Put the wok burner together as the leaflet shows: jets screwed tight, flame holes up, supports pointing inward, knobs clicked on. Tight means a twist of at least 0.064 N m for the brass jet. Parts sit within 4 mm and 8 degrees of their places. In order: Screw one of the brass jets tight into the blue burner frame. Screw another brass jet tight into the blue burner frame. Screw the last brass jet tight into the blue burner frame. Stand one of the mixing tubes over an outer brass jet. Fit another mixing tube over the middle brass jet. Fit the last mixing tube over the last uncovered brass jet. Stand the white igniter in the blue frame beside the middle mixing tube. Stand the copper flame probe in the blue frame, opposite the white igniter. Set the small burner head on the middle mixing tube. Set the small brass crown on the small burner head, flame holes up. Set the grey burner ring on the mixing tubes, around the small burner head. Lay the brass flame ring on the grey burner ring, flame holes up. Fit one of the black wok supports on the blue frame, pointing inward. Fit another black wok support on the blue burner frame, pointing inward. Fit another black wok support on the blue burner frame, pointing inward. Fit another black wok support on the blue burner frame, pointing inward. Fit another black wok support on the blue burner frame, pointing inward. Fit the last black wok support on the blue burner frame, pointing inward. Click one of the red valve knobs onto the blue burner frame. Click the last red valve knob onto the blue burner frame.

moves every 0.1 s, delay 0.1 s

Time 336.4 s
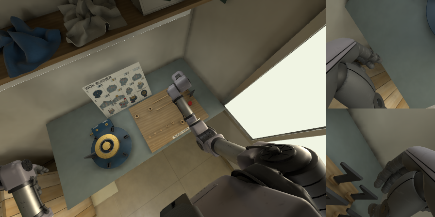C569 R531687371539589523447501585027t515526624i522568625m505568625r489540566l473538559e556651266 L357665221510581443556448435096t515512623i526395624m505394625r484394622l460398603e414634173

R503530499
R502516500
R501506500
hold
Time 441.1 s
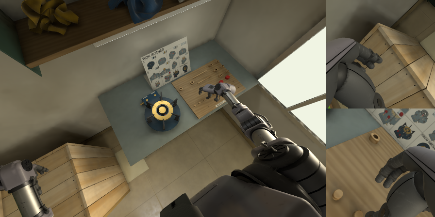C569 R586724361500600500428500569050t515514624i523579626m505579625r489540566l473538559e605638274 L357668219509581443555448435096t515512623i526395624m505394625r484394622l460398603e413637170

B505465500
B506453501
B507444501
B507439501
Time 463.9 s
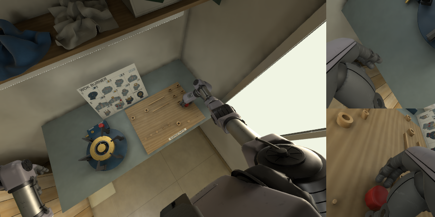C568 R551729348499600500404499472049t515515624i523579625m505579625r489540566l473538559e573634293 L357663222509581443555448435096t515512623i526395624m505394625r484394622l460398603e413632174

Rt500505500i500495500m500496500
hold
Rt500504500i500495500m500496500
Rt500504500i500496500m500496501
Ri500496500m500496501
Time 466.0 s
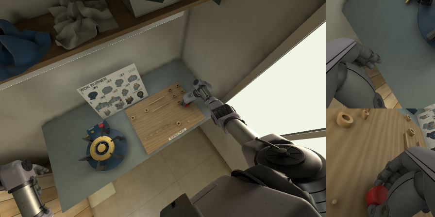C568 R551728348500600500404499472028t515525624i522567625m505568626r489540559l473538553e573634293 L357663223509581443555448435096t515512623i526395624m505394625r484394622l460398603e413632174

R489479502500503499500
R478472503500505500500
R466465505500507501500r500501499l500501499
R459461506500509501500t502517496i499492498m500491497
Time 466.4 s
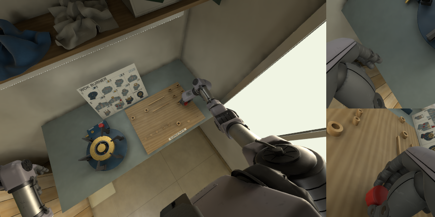C568 R547720349501600500403501476028t515524624i522567625m505568625r488541557l472539551e578638286 L357663222509581443555448435096t515512623i526395624m505394625r484394622l460398603e413632174

R455459507500510501500t502518496r500502499
R454459506500511500500t502520494i499491497m500490496
R455459507500511500500t502521494i499490497m500489496
R454458507500510501500
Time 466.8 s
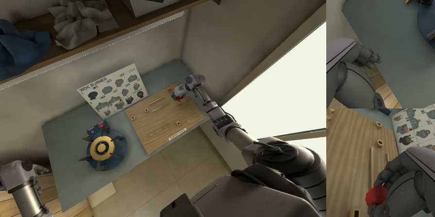C568 R529703352500600500401500490028t515525624i522567625m505568625r488543556l472540551e575642282 L357663223509581443555448435096t515512623i526395624m505394625r484394622l460398603e413632174

R454458507500510501500t501518495i499491497m500490496
R456460506500510500500t501516496i499492498m500491497
R459463505500509500500t501515496i499493498m500492497
R463465506500508500500
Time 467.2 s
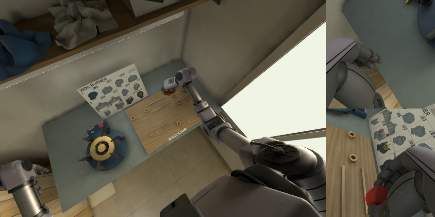C568 R510686355500600500400500505028t515525624i522567625m505568625r488543555l472540551e562642282 L357663222509581443555448435096t515512623i526395624m505394625r484394622l460398603e413632174

R471473505500506500500t501516496i499492498m500491497
R478480503500505500500
R487489501
hold
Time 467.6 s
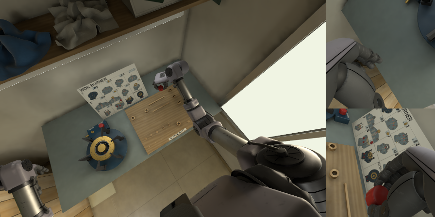C568 R497674357500600500401500514028t515525624i522567625m505568625r488543555l472540551e551640283 L357663222509581443555448435096t515512623i526395624m505394625r484394622l460398603e413632174

hold
hold
B500501501
B501506505
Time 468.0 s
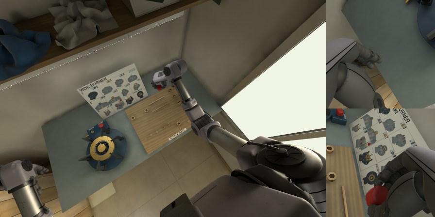C568 R496673357500600500401500515028t515525624i522567625m505568625r488543555l472540551e549640283 L357663222509581443555448435096t515512623i526395624m505394625r484394622l460398603e413632174

R500500500 B504516513
B506528523
B508540532
B510550540
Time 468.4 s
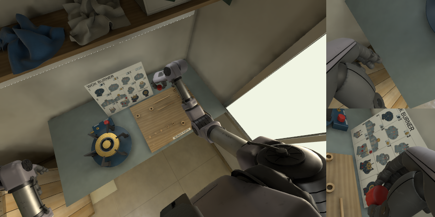C569 R493675354500600500401500515028t515525624i522567625m505568625r488543555l472540551e550642281 L355665219510582443555448435096t515512623i526395624m505394625r484394622l460398603e413634173

B511556546
B512562551
B512566554
B512567554
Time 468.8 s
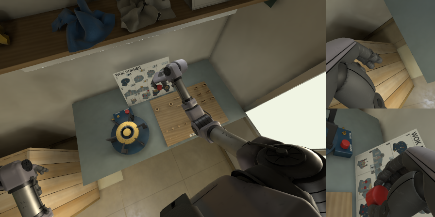C569 R487672355500600500401500512028t515525624i522567625m505568625r488543555l472540551e548638284 L352661217511582443557448437096t515512623i526395624m505394625r484394622l460398603e413630173

B512564552
B512562551
B511556546
B509549541
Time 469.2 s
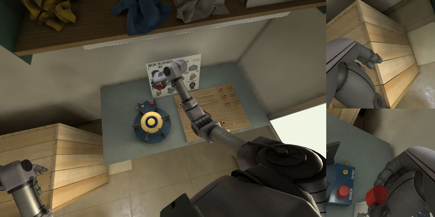C568 R491673357500600500401500514028t515525624i522567625m505568625r488543555l472540551e550640284 L353663220510582443556448435096t515512623i526395624m505394625r484394622l460398603e413632175

B508539532
B506528523
B504517514
hold
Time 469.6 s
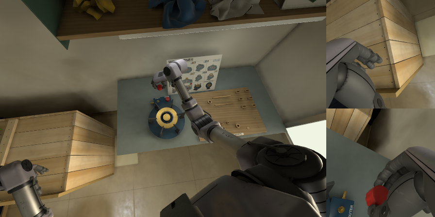C569 R494671354500600500401500513028t515525624i522567625m505568625r488543555l472540551e550638282 L357661218510582443556448436096t515512623i526395624m505394625r484394622l460398603e416630171

hold
hold
hold
hold
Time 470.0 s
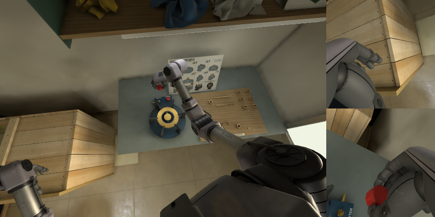C569 R496671355500600500401500514028t515525624i522567625m505568625r488543555l472540551e550638282 L359661219510581443556448435096t515512623i526395624m505394625r484394622l460398603e416630171

hold
R499510499
R499521499
R498533498500500499500
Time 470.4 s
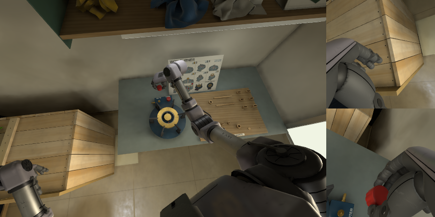C569 R496675355500600500401500514028t515525624i522567625m505568625r488543555l472540551e550639281 L358661219510581443556448435096t515512623i526395624m505394625r484394622l460398603e416630171

R497541498500500498500
R496548497t502517496
R497550498500500499500t502520495i499491498m500490497
R498550498500500498500t502521494m500489496
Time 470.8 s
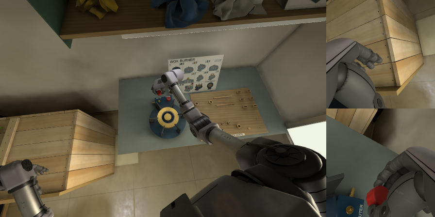C569 R494696357502600499401502514027t515525624i522566625m505568625r488543555l472540551e547643283 L357666222510581443556448435096t515512623i526395624m505394625r484394622l460398603e415634174

R497547498
R497538498501499499500t502520494i499491497
R498531499
R499521500
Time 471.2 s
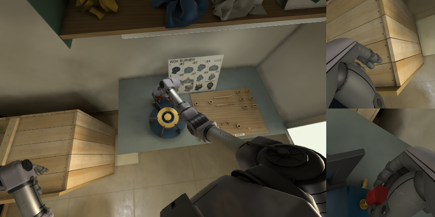C569 R493715356504600499401504513027t515525624i522566625m505568625r488543555l472540551e544641285 L357666222510581443556448435096t515512623i526395624m505394625r484394622l460398603e415634174

R500514500
hold
R500502500t501513497i500494499m500492497
hold
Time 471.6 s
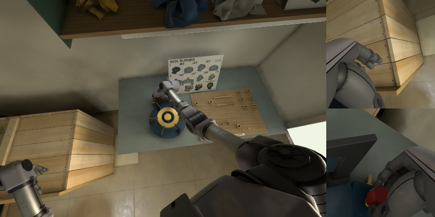C569 R493720356504600499401504513027t515525624i522566625m505568625r488543555l472540551e542639287 L357666222510581443556448435096t515512623i526395624m505394625r484394622l460398603e414634174

hold
hold
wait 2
R501500501
hold
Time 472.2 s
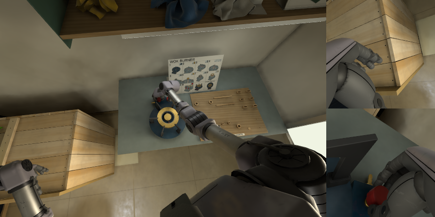C569 R493720356504600500401504513028t515525624i522567625m505568625r488543555l472540551e542639287 L357666222510581443556448435096t515512623i526395624m505394625r484394622l460398603e414634174

hold
hold
R499500500499500500500
R499500501495500501500
R498500502491501501500
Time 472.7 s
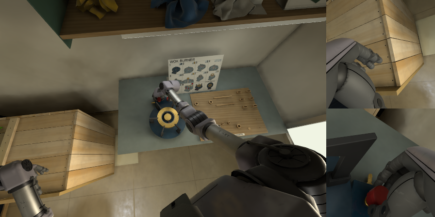C569 R493720356504600499401504513028t515525624i522567625m505568625r488543555l472540551e542639288 L357666222510581443556448435096t515512623i526395624m505394625r484394622l460398603e414634174

R499500503493501501500t501515496m500491497
hold
R500503499t501514496m500492497
R500505500
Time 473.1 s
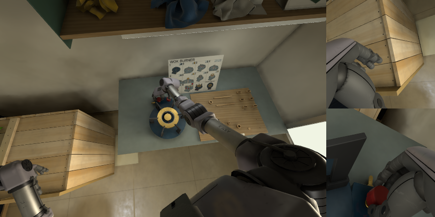C569 R492720357502599490401504514027t515525624i522567625m505568625r488543555l472540551e539633294 L357666222510581443556448435096t515512623i526395624m505394625r484394622l460398603e414634174

R500505501
R500506500
R500506500
R500505500t501516496i500493498m500491497e488475519
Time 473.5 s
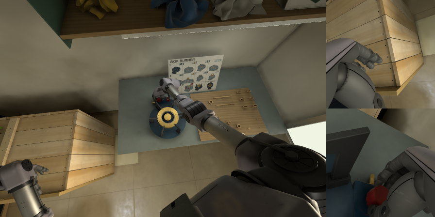C569 R492722357502599490401504514028t515525624i522566625m505568625r488543555l472540551e538630297 L357666222510581443556448435096t515512623i526395624m505394625r484394622l460398603e414634174

R500502500t501514497i500494499m500492498e491481514
Rt501516496i500493498m500491497e497494504
Rt501519495i500492498
Rt501521494i499491497m500490496
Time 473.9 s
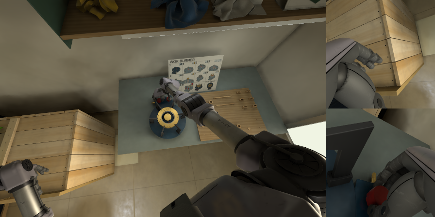C569 R492724356502599490401504514028t515524624i522566625m505567625r488543555l472540551e535624302 L357666222510581443556448435096t515512623i526395624m505394625r484394622l460398603e415634174

Rt501518496i500493498m500491497
Rt501520495i500492498
R500501500t502526492i499489497m500488496
R501502499500500499500t504539484i499482494m500481492r500499501l500500501
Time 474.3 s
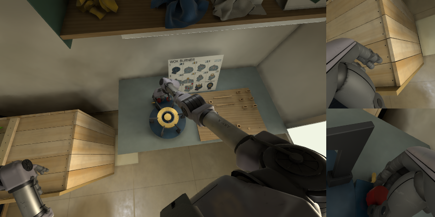C569 R492724356502599490401504514027t515524624i522566625m505567625r488543555l472540551e535624302 L357666222510581443556448435096t515512623i526395624m505394625r484394622l460398603e415634174

Rt505544479i498479492m500478490
Rt505545479i498478492m500477490
hold
Ri498478491m500476489r500501499l500500499
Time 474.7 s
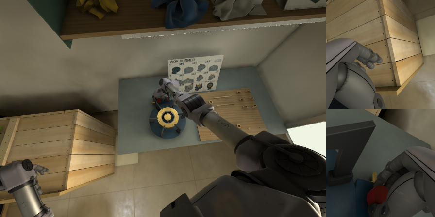C569 R493724356503599490401504514026t515526624i522566625m505567625r488542556l472540552e535624302 L357666222510581443556448435096t515512623i526395624m505394625r484394622l460398603e415634174

Rt505545478
hold
R501503499
hold
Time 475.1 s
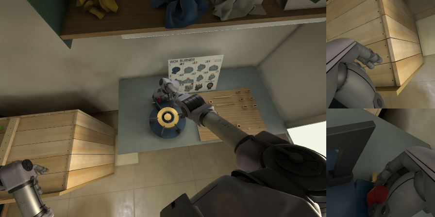C569 R493724356503599490401504514026t515525624i522565625m505567625r488543555l472540551e535624302 L357666222510581443556448435096t515512623i526395624m505394625r484394622l460398603e415634174

hold
hold
R501499500
R501498501
hold
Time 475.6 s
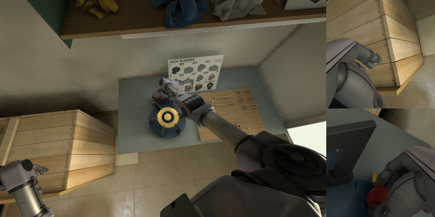C569 R492724356503600490401504514026t514525624i522565625m505567625r488543555l472540551e535624301 L357666222510581443556448435096t515512623i526395624m505394625r484394622l460398603e415634174

hold
R501498501e505510493
R501497500e509517487
Re507514489
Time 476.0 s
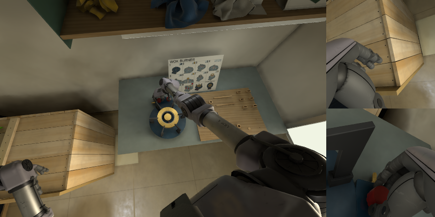C569 R493724356503599490401504514026t514525624i522565625m505567625r488543555l472540551e535626301 L357666222510581443556448435096t515512623i526395624m505394625r484394622l460398603e415634174

Rt507542480i498480493m500478490
Rt506535486i499484495m500481492
Rt506533487i499485495m500482493
hold
